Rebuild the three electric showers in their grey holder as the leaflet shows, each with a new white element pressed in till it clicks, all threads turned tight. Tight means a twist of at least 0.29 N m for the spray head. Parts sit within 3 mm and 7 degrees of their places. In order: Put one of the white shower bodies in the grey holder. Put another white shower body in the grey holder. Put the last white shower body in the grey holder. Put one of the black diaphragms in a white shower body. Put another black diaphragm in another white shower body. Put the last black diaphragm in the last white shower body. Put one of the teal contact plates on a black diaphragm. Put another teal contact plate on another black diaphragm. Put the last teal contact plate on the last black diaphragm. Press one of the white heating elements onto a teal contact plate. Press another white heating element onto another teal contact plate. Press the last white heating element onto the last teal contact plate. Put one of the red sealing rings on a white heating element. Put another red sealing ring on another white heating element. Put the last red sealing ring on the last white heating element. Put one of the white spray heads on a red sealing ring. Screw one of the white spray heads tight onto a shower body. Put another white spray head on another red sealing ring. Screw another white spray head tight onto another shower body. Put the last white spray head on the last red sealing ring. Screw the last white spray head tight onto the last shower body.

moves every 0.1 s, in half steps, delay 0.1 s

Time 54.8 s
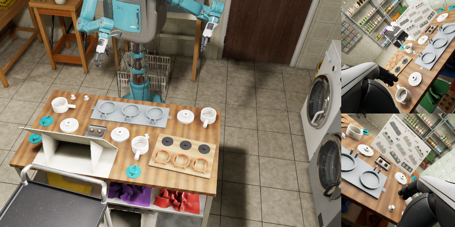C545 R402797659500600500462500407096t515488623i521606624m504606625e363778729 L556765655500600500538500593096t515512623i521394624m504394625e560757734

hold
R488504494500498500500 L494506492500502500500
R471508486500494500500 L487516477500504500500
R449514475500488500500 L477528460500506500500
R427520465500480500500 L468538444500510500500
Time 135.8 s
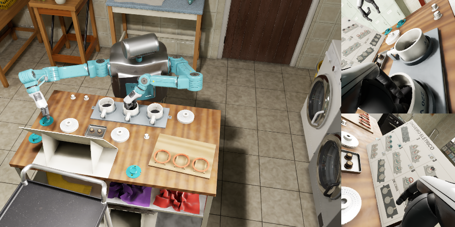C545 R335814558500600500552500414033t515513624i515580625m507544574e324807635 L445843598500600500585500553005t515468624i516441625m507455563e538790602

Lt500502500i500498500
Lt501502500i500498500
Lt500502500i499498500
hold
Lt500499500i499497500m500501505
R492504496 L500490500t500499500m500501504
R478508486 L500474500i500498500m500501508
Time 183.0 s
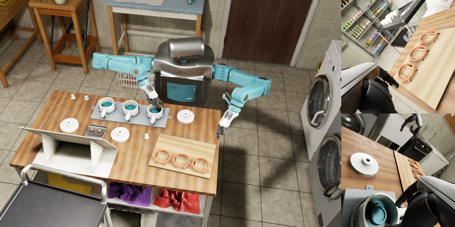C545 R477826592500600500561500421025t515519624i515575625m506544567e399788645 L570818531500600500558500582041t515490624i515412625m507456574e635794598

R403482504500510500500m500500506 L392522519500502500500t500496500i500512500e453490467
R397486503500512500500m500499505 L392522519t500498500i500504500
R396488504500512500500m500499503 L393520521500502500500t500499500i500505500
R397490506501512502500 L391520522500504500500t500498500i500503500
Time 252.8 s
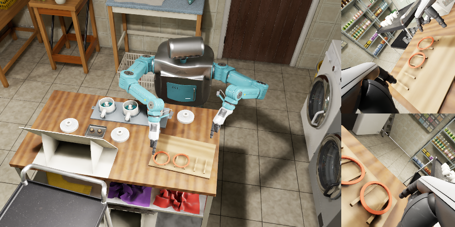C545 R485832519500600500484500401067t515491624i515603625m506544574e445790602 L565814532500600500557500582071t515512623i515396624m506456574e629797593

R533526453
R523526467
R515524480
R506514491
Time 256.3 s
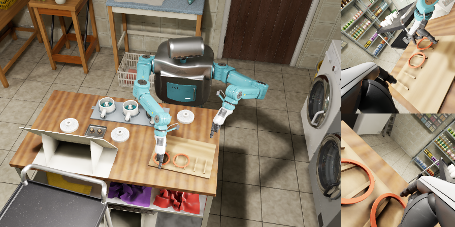C545 R492845507500600500484500401071t515488623i515606624m506544574e463800597 L565814532500600500557500582071t515512623i515396624m506456574e629797593

Rt500508502i500498501
Rt500510502i500492502
Rt500506501i500496501
Rt500509501i500494502m500500499
Rt500501501m500499500
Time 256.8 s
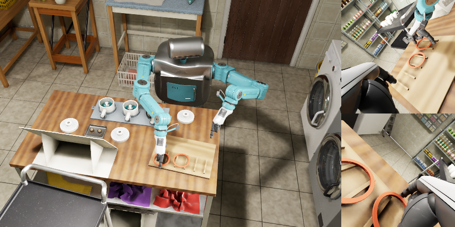C545 R492845507500600500485500401061t515495624i515601625m506544574e463800597 L565814532500600500557500582071t515512623i515396624m506456574e629797593

Rt500506501i500491502m500500499
Rt500510501i500486502m500500497
Rt500514501i500486502m500500497
Rt500514502m500500497
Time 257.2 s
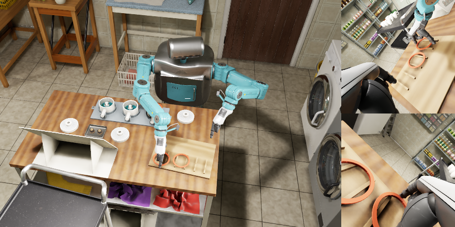C545 R492845507500600500484500401059t515496625i515597626m506544572e463800597 L565814532500600500557500582071t515512623i515396624m506456574e629797593

Rt500514502m500500497
Rm500500497
Rm500500497
R500498500
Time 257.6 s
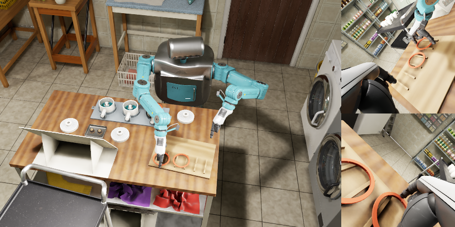C545 R492845507500600500484500401059t515497625i515597626m506544569e463800597 L565814532500600500557500582071t515512623i515396624m506456574e629797593

R500486500m500500497
R498470504
R489454515
R475446527m500501497e450458515
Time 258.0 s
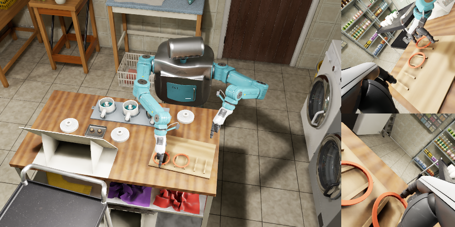C545 R492841508500600500485500401059t515497625i515597626m506544566e461797597 L565814532500600500557500582071t515512623i515396624m506456574e629797593

R457450547
R443462566
R434474577
R431484579
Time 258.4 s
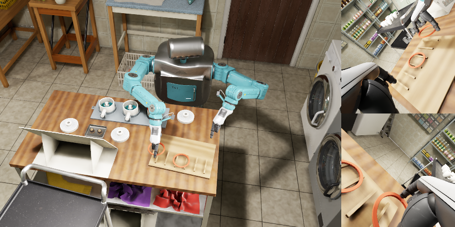C545 R482831519500600499485499401059t515497625i515597626m506545563e440789604 L565814532500600500557500582071t515512623i515396624m506456574e629797593

R431490579e402484556
R429494581e410488560
R429498581e413494568
R429500581
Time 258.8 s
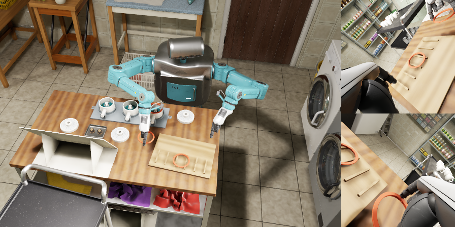C545 R468829536500600499484499401059t515497625i515597626m506545563e420787617 L565814532500600500557500582071t515512623i515396624m506456574e629797593

R431498579
R431498579
R431496579
R429498581
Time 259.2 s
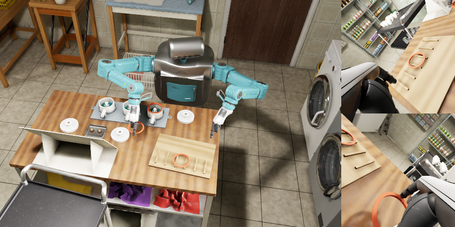C545 R453829553500600499484499401059t515497625i515597626m506545563e405790633 L565814532500600500557500582071t515512623i515396624m506456574e629797593

R429498581
R429498581e456524591
R431498579
R431496579
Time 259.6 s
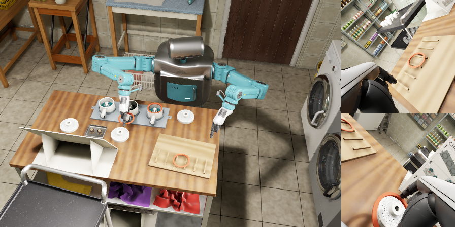C545 R440829568500600499484499401059t515497625i515597626m506545563e397794647 L565814532500600500557500582071t515512623i515396624m506456574e629797593

R431498579
R429498581
R429498581
R430500578
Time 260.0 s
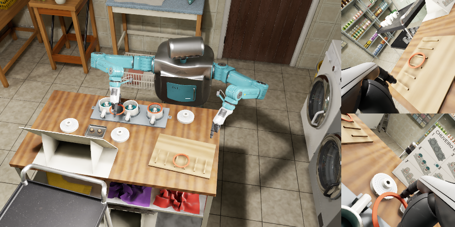C545 R423828587500600499485499401059t515497625i515597626m506545563e391806673 L565814532500600500557500582071t515512623i515396624m506456574e629797593

R436504573
R445506565
R458510548
R473512531e511530529
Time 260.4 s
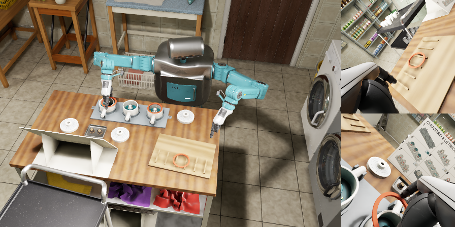C545 R411829602500600500485500401059t515497625i515597626m506545563e392815688 L565814532500600500557500582071t515512623i515396624m506456574e629797593

R486508515
R495502503500502500500
hold
R500500500
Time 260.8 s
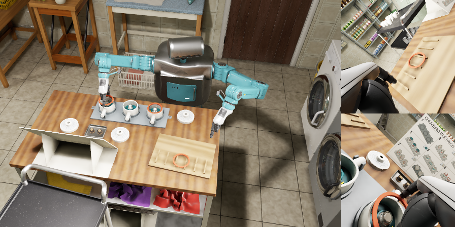C545 R408830605500600500484500401059t515497625i515597626m506545563e393818689 L565814532500600500557500582071t515512623i515396624m506456574e630797593

hold
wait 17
R500510500
R502520499
R502522499
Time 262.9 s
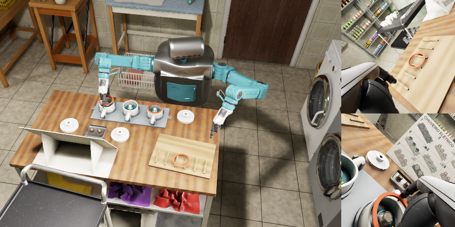C545 R408832605500600500484500401059t515497625i515597626m506545563e393818690 L565814532500600500557500582071t515512623i515396624m506456574e629797593

R500518500
hold
hold
hold
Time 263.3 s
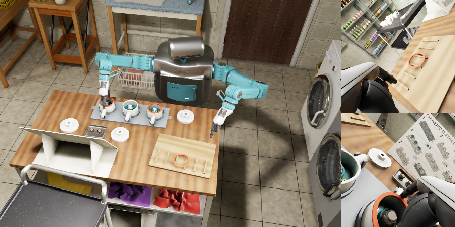C545 R408834605500600499484499401059t515496625i515597626m506545563e393819691 L565814532500600500557500582071t515512623i515396624m506456574e630797593

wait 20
Rt500509501i500492501
R498504501t500502500i500498500
Rt500499500i500501500
R499502498t500498500i500501500
Rt500498500i500501500
R500500500t500498500i500502500
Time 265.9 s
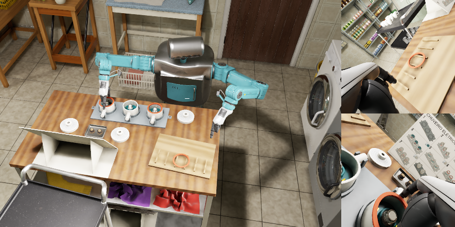C545 R408834604500600500484500401063t515494624i515600625m506545563e393819691 L565814532500600500557500582071t515512623i515396624m506456574e629797593

Rt500495499i500505499m500499503
R500498500t500503500i500496500m500499511 L497502499
R501484497500498500500t500510500i500489500m500499511 L484508491500498500500
R503468493t500513500i501488500 L470516482500496500500
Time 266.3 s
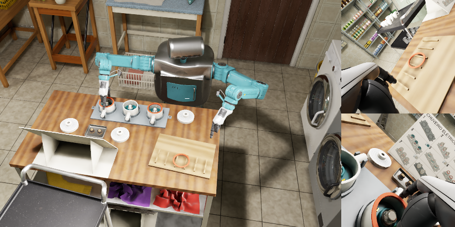C545 R408833604500600500484500401060t515495625i515597626m506543571e393818690 L564815531500600500556500583071t515512623i515396624m506456574e629797592

R508464473500494500500t500501501i501501500 L451526471500494500500
R516466450500488500500t500501501i501502501m500500499 L435532462500490500500
R523468428500482500500t500515500i500487500m500500497 L425536455500486500500
R529468412500478500500t500520499i500481500 L421540453500484500500
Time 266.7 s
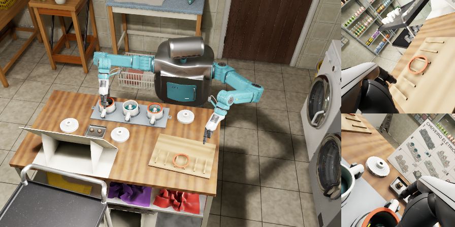C545 R411825595500600500492500400051t515502626i516593627m506543573e391810680 L551821524500600501550499586071t515512623i515396624m506456574e618798586

R532470405500474500500t500496498i500503498m500500501 L418540452497484499500
R532472402500472500500t500493499i500507499m500500503 L418540452497484499500
R532474402498470501500t500496499i500503499 L418542452498484501500
R533474404497472499500t500499500i500500499e521454415 L419544454498484501500e407504482
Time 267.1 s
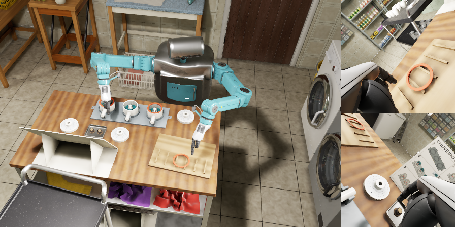C545 R418819574500600501513501401046t515505625i515589626m506543574e392799660 L534829514500600501540499592071t515512623i515396624m506456574e599800579

R531476411497476499500e526460419 L426542456498486501500
R525478420498482501500i500502500e529466426 L438536463497488499500
R520484438498486501500 L455534473499492498500
R515488458497492499500 L470526482498494501500
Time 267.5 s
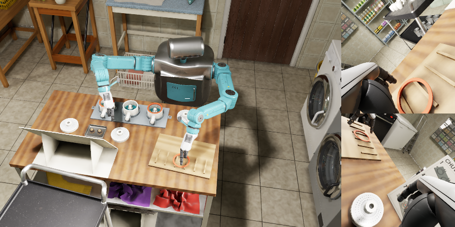C545 R424815557500600501527501404047t515505625i515589625m506543575e398791645 L521838506500600501532499595071t515512623i515396624m506456574e581801578

R507494478 L486516490
R503498493500498500500
R500500500
R500500500500500500500
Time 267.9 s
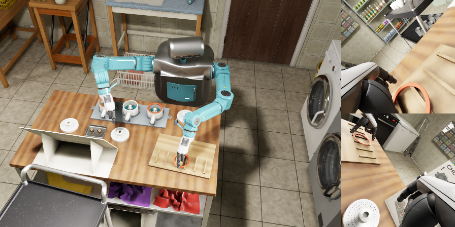C545 R425814555500600500529500404046t515504625i515589625m506543575e400791642 L519840505500600500531500595071t515512623i515396624m506456574e579802578

hold
hold
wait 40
L499512498
L499524498
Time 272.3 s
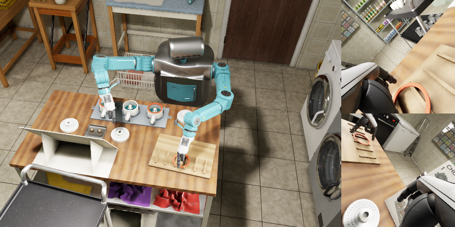C545 R425814554500600500529500404046t515504625i515589625m506543575e400791642 L519840504500600500531500595071t515512623i515396624m506456574e579802578

L499528498
L500522500
hold
hold
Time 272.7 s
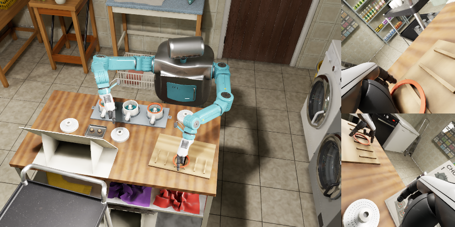C545 R425814554500600500529500404046t515504625i515589625m506543575e400791642 L519845504500600500531500595071t515512623i515396624m506456574e580805577

hold
Lt500491501i499506501
hold
Lt500492501i500506501
Lt500497501i500499500
